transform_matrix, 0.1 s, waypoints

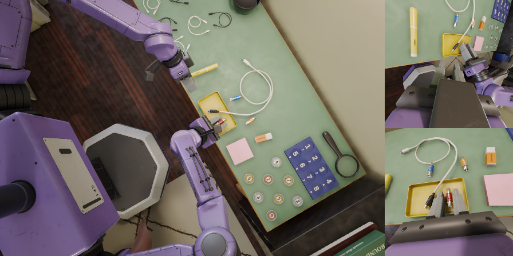R 545 -59 23, 73 4 -68, 5 -100 0, 23. L 512 94 118, 15 -56 -81, -15 -83 54, 22. Camera 419 -94 998, 3 7 -100, 87 -50 -1
right matrix: 0.683 0.048 0.729 0.545 0.031 -0.999 0.036 -0.059 0.730 -0.002 -0.684 0.023; gripper: 0.023
left matrix: 0.977 -0.147 0.154 0.512 -0.036 -0.827 -0.561 0.094 0.210 0.542 -0.814 0.118; gripper: 0.022

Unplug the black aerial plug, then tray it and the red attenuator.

right matrix: 0.682 0.048 0.729 0.544 0.032 -0.999 0.036 -0.062 0.730 -0.002 -0.683 0.051
